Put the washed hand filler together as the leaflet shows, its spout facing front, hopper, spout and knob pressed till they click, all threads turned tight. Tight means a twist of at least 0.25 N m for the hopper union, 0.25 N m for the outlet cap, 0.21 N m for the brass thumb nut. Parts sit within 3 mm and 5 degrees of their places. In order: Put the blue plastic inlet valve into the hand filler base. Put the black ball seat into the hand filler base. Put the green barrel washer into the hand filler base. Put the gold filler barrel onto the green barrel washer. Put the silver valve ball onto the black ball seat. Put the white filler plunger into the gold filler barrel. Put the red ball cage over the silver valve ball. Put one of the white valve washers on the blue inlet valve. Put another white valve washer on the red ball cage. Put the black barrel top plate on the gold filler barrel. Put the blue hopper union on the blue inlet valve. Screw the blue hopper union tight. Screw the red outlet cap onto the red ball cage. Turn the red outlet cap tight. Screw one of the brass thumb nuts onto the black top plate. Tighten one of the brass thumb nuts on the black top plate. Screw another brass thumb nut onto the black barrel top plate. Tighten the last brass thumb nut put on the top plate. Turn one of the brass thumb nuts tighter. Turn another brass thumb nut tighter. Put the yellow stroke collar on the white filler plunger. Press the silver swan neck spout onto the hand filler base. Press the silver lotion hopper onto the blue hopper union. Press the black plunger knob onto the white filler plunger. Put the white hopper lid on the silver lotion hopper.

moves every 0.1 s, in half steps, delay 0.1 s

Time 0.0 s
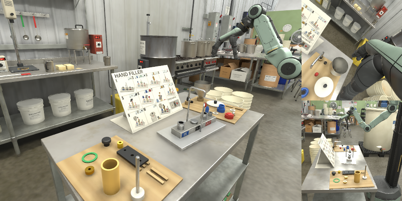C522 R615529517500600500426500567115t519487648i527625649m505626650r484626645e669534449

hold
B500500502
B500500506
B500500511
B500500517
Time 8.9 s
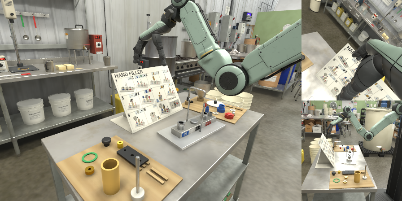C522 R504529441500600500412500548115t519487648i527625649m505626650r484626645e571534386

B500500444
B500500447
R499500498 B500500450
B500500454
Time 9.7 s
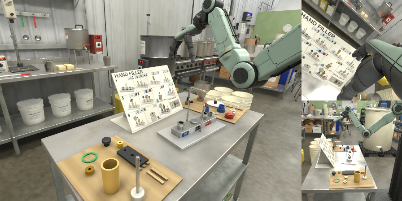C522 R544529475500600500430500572115t519487648i527625649m505626650r484626645e593534404

R497500499 B500500477
B500500482
R496498497 B500500487
B500500492
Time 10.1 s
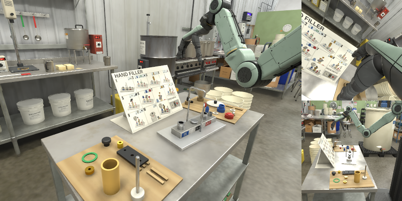C522 R554529481500600500435500576115t519487648i527625649m505626650r484626645e599534407

hold
hold
hold
Rm500498500
Ri497500500m500477498r500488501
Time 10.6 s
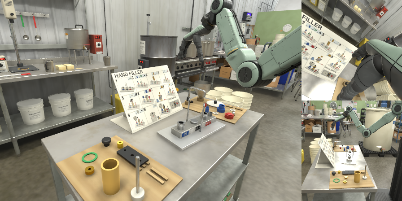C522 R555529482500600500436500577115t519487648i527625649m505626650r484626645e600534408

Ri495500500m501448482r500451492
Ri493500499m502437455r502430465
Rm502456450r503443438
Rm502482466r503475446
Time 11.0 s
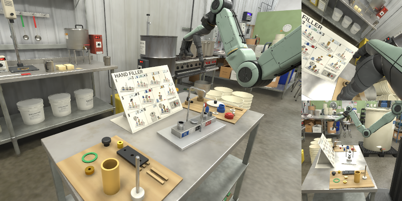C522 R555529482500600500436500577086t519487647i521622649m506562617r484561622e600534407

hold
Rm500498492r500500492
Ri500501500m500499495
R508504502502496499500t500503501i500497500
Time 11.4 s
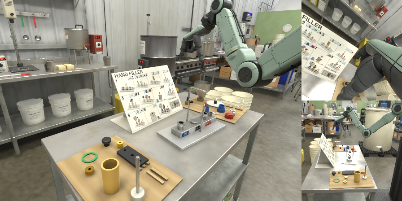C522 R555529482500600500436500577081t520487647i520621650m508553593r486549580e600534407

R518510503502492496500t500507501i500493500
R526528505504488495500t500510501i500491500
R535552507506482494500t500511500i500491500
R540570509508478493500t500510500i500490500
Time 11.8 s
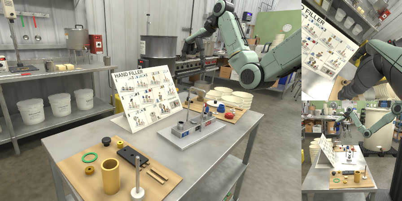C522 R560533483503600503430500572067t520496649i520612650m508552590r486549580e602536407

R545582508509478492500t500510500i500490498
R546586507509476492500t500510500i500490492
R546588507509474492500t500510495i501490486
R545588508510474494500t500510488i502491484
